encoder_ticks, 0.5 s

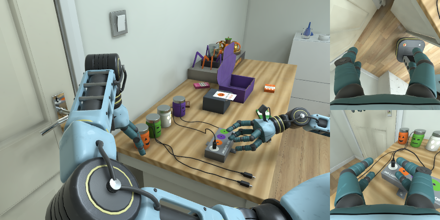R joints 69 46 -68 111 -60 36 -130, 463 41 93, 10 95 -28, 99 -11 -5, 48, tips 18 -32 131, 19 32 131, -19 32 131, -19 -32 131. L joints 11 125 5 96 -53 102 -82, 363 438 192, 0 0 -100, 0 -100 0, 112, tips 19 66 131, 19 -66 131, -19 -66 131, -19 66 131. Torso joints 484. Base. Camera -151 411 576, 86 -18 -47, -21 -98 -2
2831,2577,1270,3307,1366,2454,565,48,18,-32,131,19,32,131,-19,32,131,-19,-32,131,2176,3470,2110,3143,1445,3208,1121,112,19,66,131,19,-66,131,-19,-66,131,-19,66,131,484,0,0,2048

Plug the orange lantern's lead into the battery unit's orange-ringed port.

3179,2482,1120,3319,1226,2758,1031,48,18,-32,131,19,33,131,-19,32,131,-19,-32,131,2177,3469,2109,3145,1444,3207,1121,112,19,66,131,19,-66,131,-19,-66,131,-19,66,131,484,0,0,2048
